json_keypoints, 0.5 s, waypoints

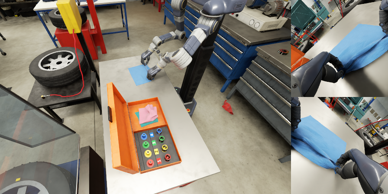R 392 -109 16, 2 0 -100, 100 6 2, 0, tips 17 42 124, 24 57 126, 6 55 125, -10 42 59, -22 40 54. L 393 105 17, 2 -1 -100, -100 5 -2, 2, tips 16 -41 123, 24 -58 125, 6 -58 125, -10 -41 61, -22 -40 54. Base. Camera 660 937 817, -15 -62 -77, -97 25 -1
{"right": {"points": [389.5, -109.9, 136.0, 381.7, -109.9, 15.9, 401.7, -108.7, 16.2], "thumb": [16.6, 41.6, 123.6], "index": [23.8, 56.8, 125.5], "middle": [6.2, 55.4, 124.9], "ring": [-10.0, 41.7, 59.5], "little": [-21.7, 40.1, 53.9]}, "left": {"points": [389.9, 105.6, 136.9, 381.5, 105.5, 16.7, 403.6, 104.3, 17.2], "thumb": [16.2, -40.8, 123.0], "index": [24.0, -58.2, 125.5], "middle": [6.3, -57.6, 124.8], "ring": [-9.9, -41.2, 60.8], "little": [-21.7, -40.2, 53.8]}, "base": [0.0, 0.0, 0.000]}

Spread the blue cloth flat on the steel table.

{"right": {"points": [387.6, -110.6, 132.7, 373.7, -111.1, 12.4, 406.2, -109.1, 13.0], "thumb": [14.1, 30.7, 124.8], "index": [23.6, 60.2, 125.4], "middle": [6.3, 60.2, 125.5], "ring": [-9.9, 40.7, 64.2], "little": [-20.9, 39.3, 58.1]}, "left": {"points": [388.7, 106.7, 134.8, 372.1, 107.1, 14.4, 410.4, 105.1, 15.2], "thumb": [14.0, -27.1, 124.6], "index": [23.7, -62.5, 125.5], "middle": [6.2, -62.6, 125.0], "ring": [-9.9, -40.6, 64.3], "little": [-20.9, -39.4, 57.9]}}
